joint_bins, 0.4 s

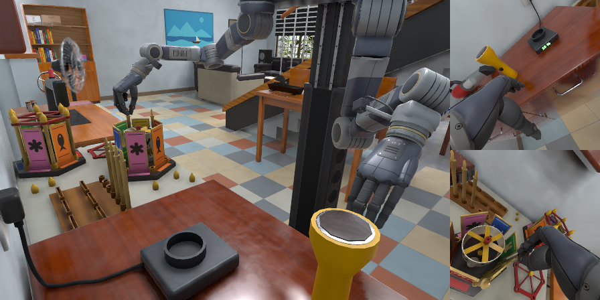R joints 89 66 -87 91 67 -54 0, 483 -447 938, 3 2 -100, 100 1 3, 0, tips 16 38 125, 24 52 126, 7 52 126, -10 41 62, -21 40 56. L joints 28 1 22 117 27 -92 -43, 350 379 894, 0 0 -100, -100 0 0, 96, tips 15 12 123, 21 -106 124, 4 -106 125, -13 -107 122, -28 -104 102. Torso joints 621. Base. Camera 829 547 1181, -59 -72 -37, -78 63 1

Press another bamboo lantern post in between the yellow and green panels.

127 124 126 125 125 131 126 0 128 128 128 128 128 128 128 128 128 128 128 128 128 128 128 128 128 128 128 127 128 129 255 128 128 128 128 128 128 128 128 128 128 128 128 128 128 128 128 128 128 128
